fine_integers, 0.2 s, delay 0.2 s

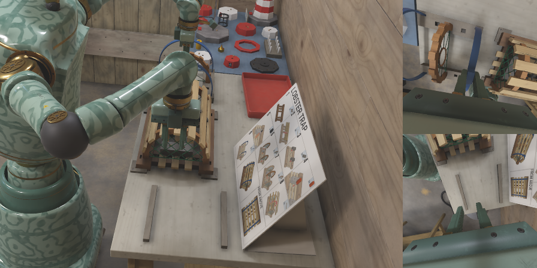R 476 -297 231, 0 0 -100, 100 0 0, 29. L 478 271 162, 0 0 -100, 0 -100 0, 15. Base. Camera 506 -1212 956, 3 80 -60, 100 3 9
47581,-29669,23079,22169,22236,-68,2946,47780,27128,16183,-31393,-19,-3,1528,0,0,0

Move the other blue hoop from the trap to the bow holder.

47618,-26976,22942,22170,22237,-72,3000,47852,27127,16332,-31399,-12,-12,4028,0,2,0
